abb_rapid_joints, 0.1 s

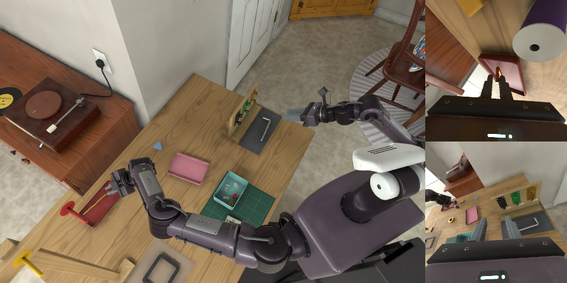R joints 13 60 3 139 -64 -15 -69, 471 -150 1035, 65 54 -53, 46 -84 -29, 40. L joints 79 48 -112 52 -51 -36 -163, 603 614 785, 25 72 -65, -92 -3 -38, 14. Torso joints 674. Base. Camera 45 415 1932, 44 -23 -87, -45 -89 1
T_ROB_R: MoveAbsJ [12.6,59.8,3.4,138.6,-64.3,-15.1,-69.4], vmax, fine, tool0;
T_ROB_R: g_MoveTo 40.1;
T_ROB_L: MoveAbsJ [79.1,48.1,-112.4,51.5,-50.7,-36.4,-162.7], vmax, fine, tool0;
T_ROB_L: g_MoveTo 13.9;
Set_torso [673.6];
Set_base [0.0,0.0,0.0];

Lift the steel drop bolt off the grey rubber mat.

T_ROB_R: MoveAbsJ [12.5,59.8,3.5,138.6,-64.3,-15.1,-69.4], vmax, fine, tool0;
T_ROB_L: MoveAbsJ [82.9,51.9,-111.1,60.8,-56.2,-40.5,-158.7], vmax, fine, tool0;
T_ROB_L: g_MoveTo 35.9;
Set_base [0.0,-0.1,0.0];
